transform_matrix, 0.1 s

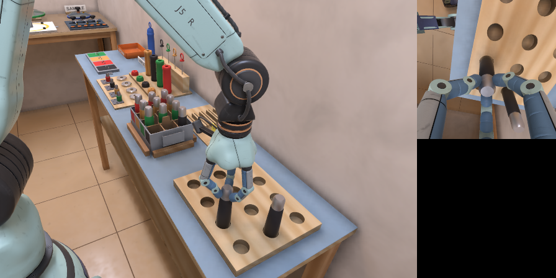R 281 -231 99, 0 0 -100, 79 -61 0, 18, tips 0 -16 145, 15 9 146, -15 9 146. Base. Camera -93 -438 518, 68 47 -57, 60 -80 5
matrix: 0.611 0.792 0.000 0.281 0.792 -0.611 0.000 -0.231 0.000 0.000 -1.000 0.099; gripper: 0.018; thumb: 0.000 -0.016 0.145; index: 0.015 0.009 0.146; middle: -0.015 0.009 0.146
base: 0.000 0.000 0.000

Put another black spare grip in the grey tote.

matrix: 0.611 0.792 0.000 0.286 0.792 -0.611 0.000 -0.223 0.000 0.000 -1.000 0.117; gripper: 0.003; thumb: 0.000 0.001 0.136; index: -0.007 -0.004 0.131; middle: 0.008 -0.004 0.131
